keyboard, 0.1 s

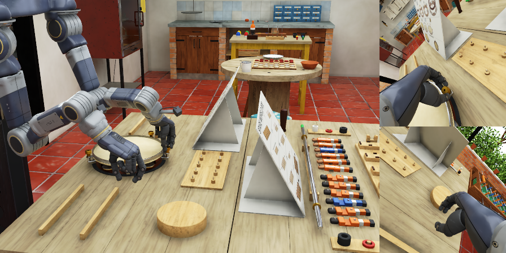R -181 522 1074, 0 100 0, 100 0 -9, 31, tips 15 24 125, 23 70 125, 6 70 125, -10 40 66, -21 39 60. L -90 583 1453, 0 100 0, -39 0 -92, 16, tips 15 -30 125, 24 -61 126, 6 -61 126, -10 -40 66, -21 -39 59. Base. Camera 654, 0 33 94, 100 1 0

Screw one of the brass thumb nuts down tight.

L> e7 x16 thumb 1 -5 -2 index 0 2 -1 middle 0 3 -2 ring 0 0 -1 little 0 0 -1
